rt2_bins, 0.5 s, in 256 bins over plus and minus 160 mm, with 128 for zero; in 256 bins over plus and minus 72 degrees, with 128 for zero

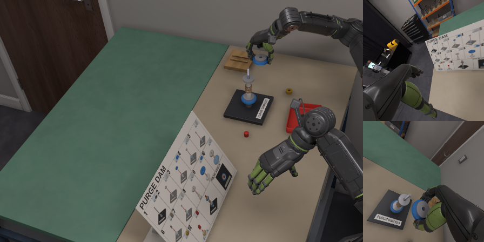R 342 -577 231, 0 0 -100, 71 -71 0, 52, tips 15 10 124, 24 78 125, 6 78 126, -10 42 56, -22 41 51. L 525 75 364, 0 0 -100, -100 0 0, 96, tips 15 12 123, 21 -106 124, 4 -106 125, -13 -107 122, -28 -104 102. Base. Camera 838 887 1459, -8 -71 -70, -97 21 -10

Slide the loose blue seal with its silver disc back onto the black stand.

0 138 131 128 128 128 128 155 128 128 128 128 128 128 128 128 128 128 128 128 128 128 128 128 128 128 128 128 128 0 128 128 128 128 128 128 128 128 128 128 128 128 128 128 128 128 128 128
